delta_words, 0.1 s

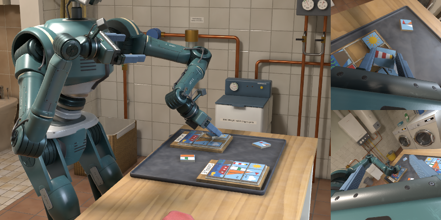R -102 207 1502, 79 10 61, 53 40 -75, 110. L 181 560 1812, 69 66 29, 38 1 -93, 49. Base. Camera 1426, 0 26 97, 100 0 0

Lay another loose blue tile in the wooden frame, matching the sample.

R right 0 L left 5 away 26 ccw 17 close 2 B500500500
